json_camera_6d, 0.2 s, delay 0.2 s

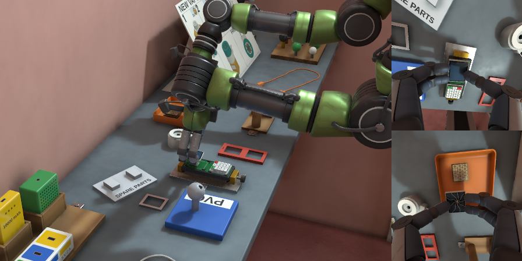R -15 -78 1464, -21 83 52, 35 -43 83, 23, tips 0 -20 129, 12 21 131, -12 21 131. L -7 55 1239, -10 83 55, 27 -51 82, 23, tips 0 20 129, 12 -20 131, -12 -20 131. Camera 712, 2 -87 -49
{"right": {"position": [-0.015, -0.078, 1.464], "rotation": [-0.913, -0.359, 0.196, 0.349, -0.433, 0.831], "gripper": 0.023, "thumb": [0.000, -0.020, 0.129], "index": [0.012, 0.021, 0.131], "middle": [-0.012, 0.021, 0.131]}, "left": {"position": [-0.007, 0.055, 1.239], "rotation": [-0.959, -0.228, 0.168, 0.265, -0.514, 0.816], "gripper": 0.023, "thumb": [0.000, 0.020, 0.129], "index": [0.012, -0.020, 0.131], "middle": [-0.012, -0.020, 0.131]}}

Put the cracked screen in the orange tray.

{"right": {"position": [-0.016, -0.081, 1.477], "rotation": [-0.919, -0.338, 0.202, 0.347, -0.451, 0.822], "gripper": 0.008, "thumb": [0.000, -0.011, 0.125], "index": [0.012, 0.014, 0.128], "middle": [-0.012, 0.013, 0.127]}, "left": {"position": [0.005, 0.067, 1.250], "rotation": [-0.935, -0.233, 0.269, 0.351, -0.487, 0.800], "gripper": 0.008, "thumb": [0.000, 0.011, 0.125], "index": [0.012, -0.013, 0.128], "middle": [-0.012, -0.013, 0.128]}}
